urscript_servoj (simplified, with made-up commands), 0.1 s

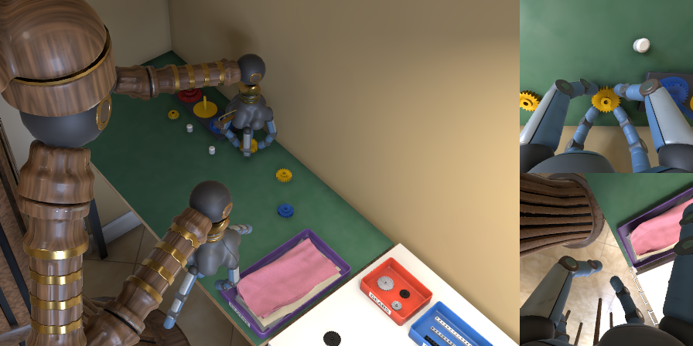R joints -53 -37 27 135 19 -99 91, 299 -213 974, -1 5 -100, 54 -84 -5, 28, tips 0 -24 179, 146 0 157, 0 24 179, -146 0 158. L joints 37 14 -42 73 9 -83 -25, 610 285 798, 0 0 -100, -88 48 0, 49, tips 0 33 179, 34 0 178, 0 -35 178, -34 0 178. Torso joints 622. Base. Camera 21 -1018 2297, 29 59 -75, 91 -41 3
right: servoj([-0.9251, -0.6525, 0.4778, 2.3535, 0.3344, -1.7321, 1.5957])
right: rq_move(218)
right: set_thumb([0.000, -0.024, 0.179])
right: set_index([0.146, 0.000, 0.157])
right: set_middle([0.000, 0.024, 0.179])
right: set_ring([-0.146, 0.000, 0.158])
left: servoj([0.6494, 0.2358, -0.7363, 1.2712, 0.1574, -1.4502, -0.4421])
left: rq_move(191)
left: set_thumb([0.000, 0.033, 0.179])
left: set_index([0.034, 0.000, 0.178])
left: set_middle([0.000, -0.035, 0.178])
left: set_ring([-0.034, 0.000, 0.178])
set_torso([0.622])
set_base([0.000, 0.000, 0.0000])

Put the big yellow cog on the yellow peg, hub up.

right: set_index([0.146, 0.000, 0.158])
right: set_ring([-0.146, 0.000, 0.157])
left: servoj([0.6524, 0.2323, -0.7350, 1.2848, 0.1557, -1.4598, -0.4441])
left: rq_move(211)
left: set_thumb([0.000, 0.023, 0.175])
left: set_index([0.021, 0.000, 0.172])
left: set_middle([0.000, -0.021, 0.173])
left: set_ring([-0.020, 0.000, 0.172])
set_base([0.000, 0.000, 0.0002])
